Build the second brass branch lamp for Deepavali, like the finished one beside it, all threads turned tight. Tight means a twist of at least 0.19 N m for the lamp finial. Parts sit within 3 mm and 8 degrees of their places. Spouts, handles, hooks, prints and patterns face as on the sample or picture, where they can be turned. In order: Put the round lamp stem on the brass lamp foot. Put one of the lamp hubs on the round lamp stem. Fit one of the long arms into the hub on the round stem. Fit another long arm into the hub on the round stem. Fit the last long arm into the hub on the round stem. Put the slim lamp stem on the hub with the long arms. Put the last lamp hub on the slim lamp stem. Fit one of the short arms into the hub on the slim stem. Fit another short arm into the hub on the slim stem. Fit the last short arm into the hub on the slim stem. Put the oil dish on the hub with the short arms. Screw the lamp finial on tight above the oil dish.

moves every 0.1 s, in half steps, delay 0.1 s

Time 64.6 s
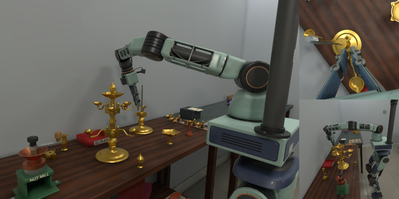C510 R484558551530594516542503409011e503485461

R499502513
R497504523500498500500
R497510528
R498518525500498500500
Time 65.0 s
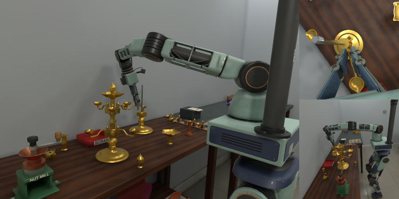C510 R484559554530594516542503409011e503486464

R499520513
R500518504
R501518502
R501518502
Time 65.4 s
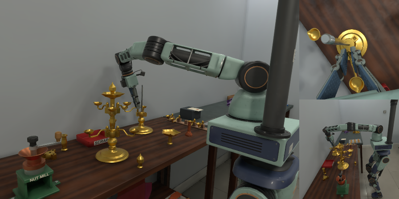C510 R483563557530594517543502410011e504489468

R501520502500502500500
R500520500500504500500
R500514500
hold
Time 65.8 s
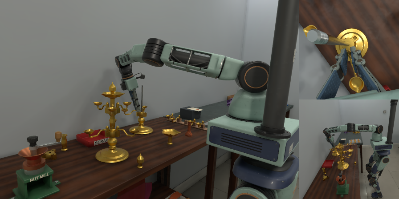C510 R483567557530594516542502409011e504491469

hold
R500502500498496501500
R501500497498492501500
R502498495500484500500
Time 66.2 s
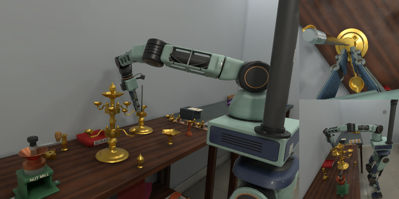C510 R483567557530594516542502409011e504491469

R504498494500476500500e492490466
R504498494500474500500
R504500494500474500500
R502502495500482500500
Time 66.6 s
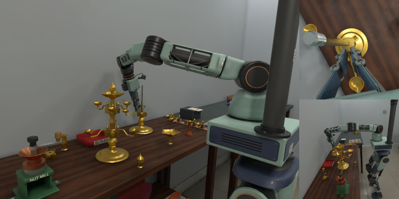C510 R484567556527594520554502416011e502489463

R503502497499490498500
hold
hold
R500504500500500500513
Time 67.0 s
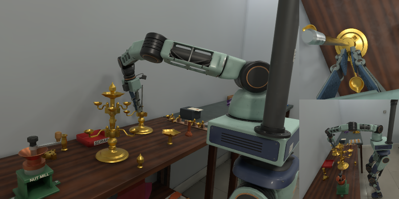C510 R485567556525594523563502423011e502487460

hold
hold
hold
R500496500
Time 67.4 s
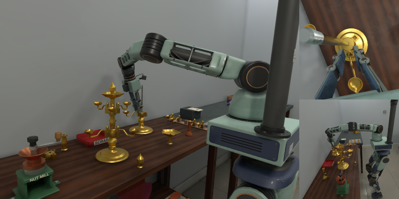C510 R485567556525594523563502423024e502487460

R500484500
R499472498
R492464491
R485462480500498500503
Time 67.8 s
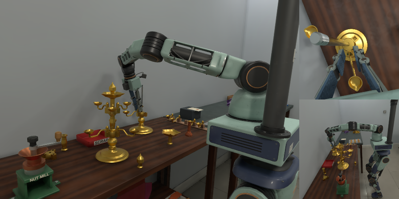C510 R485564556525594523563502423024e502485460

R490466465
R507470456500498500500
R544478461
R578484473498498501500e509460450
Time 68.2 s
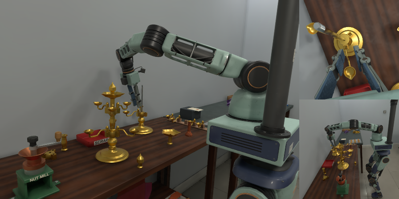C510 R483557549525594523564502423027e503480453

R598494491498496501500e511464469
R603504508498496501500
R601514527497498499500
R593522545497498499500
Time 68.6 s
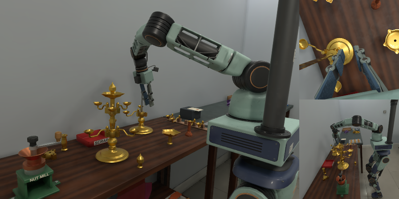C510 R502555546523595523566503425027e505471446

R579528562497496499500
R569532575500496500500e507514573
R560532583
R552530586501496497500
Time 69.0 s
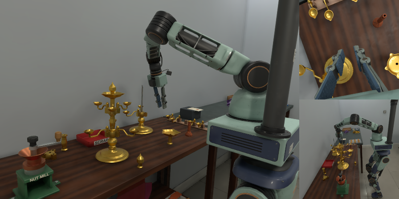C510 R520561559522595522568501427027e508470459

R553524588503496497500
R554522590504496498500
R556520591504496498500e525532579
R557520589504496498500
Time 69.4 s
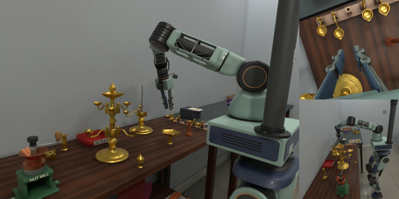C510 R532567578524594523570500428027e512476477

R557520589505496496500
R556524585
R554532579504496498500
R547538569504496498500
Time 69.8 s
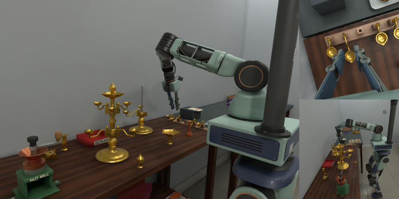C510 R545571597526593525571499430027e520484494

R532532549e528536540
R514524529e516526522
R506512513503498501500e505510507
Re497504499
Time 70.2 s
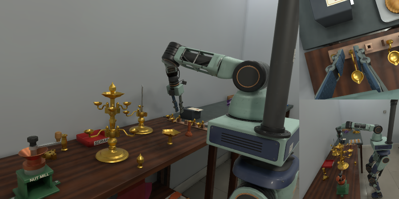C510 R552578607526593526572499431027e527491505

hold
hold
R501508497
R503518492
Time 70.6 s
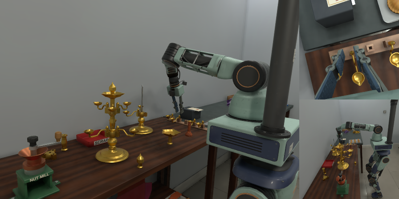C510 R552579608525593527573500432027e526492504

R501530493
R499538498
R500534500
R503522501
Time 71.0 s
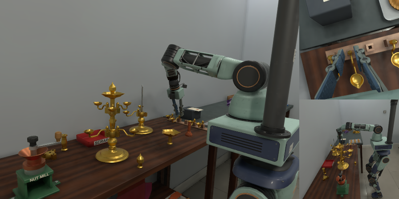C510 R552585607525593527573500432027e526494504

R500508500
hold
hold
R500500500500500500472
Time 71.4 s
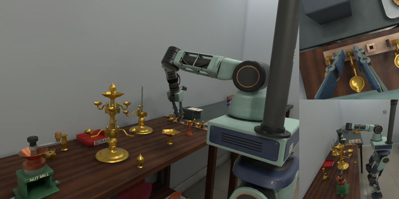C510 R553588607525593527573500432027e526496505

hold
hold
hold
hold
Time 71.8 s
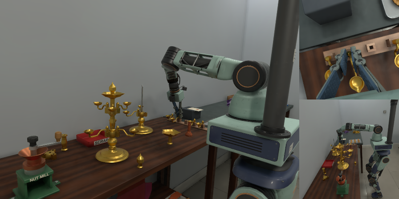C510 R553588607525593527573500432012e526496505

hold
hold
hold
R500486500
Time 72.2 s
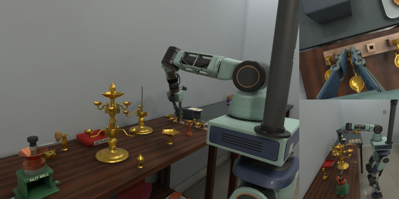C510 R553588607525593528573500432011e526496505

R500472500
R497458497500498500500
R492456492500492500500
R481464480500480500500
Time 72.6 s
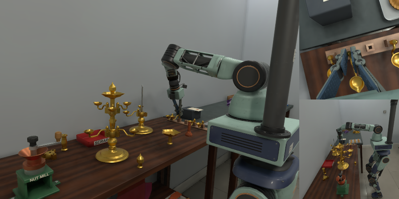C510 R552583607525593528573500432011e526492504

R470476470500470500500
R461480465498464501500
R462478466498462501500
R462476468498462501500e494450466
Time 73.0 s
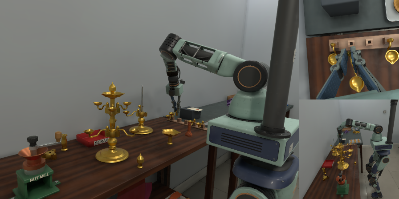C510 R546576602519593532586501448011e523481497

R461474469498462501500e499450468
R458472472498462501500
R461470475498462501500
R459470476498460501500
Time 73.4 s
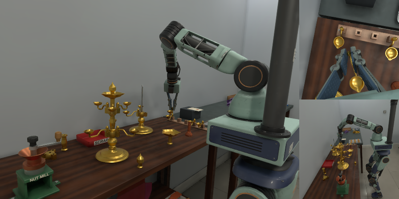C510 R538571595509593535597501475011e523470490

R459472476498460501500
R461474475500462500500
R463474475498462501500
R464478472498462501500
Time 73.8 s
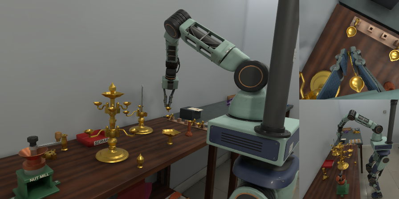C510 R529565590498593536600501505011e527459486

R464480472498462501500
R464482472498462501500
R463482470498462501500e519474490
R465486469498462501500e518478490
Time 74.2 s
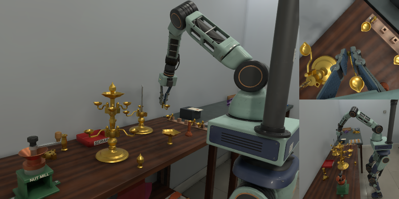C510 R521560583488594533594501533011e533451484

R464490467498462501500
R465492469500462500500
R466494467500462500500
R465494465498460501500
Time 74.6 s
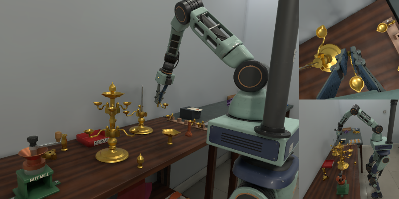C510 R514558577479594527581501558011e537447482

R468498466498460501500
R469498468498462501500
R468500466497462499500
R471500467499464498500
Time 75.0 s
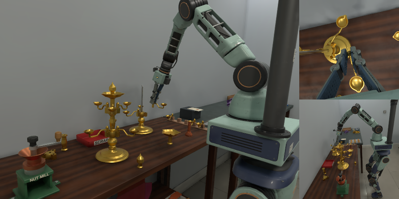C510 R506557569472594519560502580011e540444483

R472500471500466500500
R479500476500474500500
R487500486500484500500
R495500493500492500500
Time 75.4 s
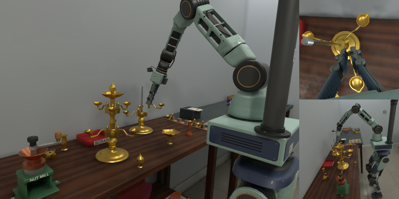C510 R501558563469594512540502592011e542444483

hold
hold
hold
R493502488500504500500e491500489
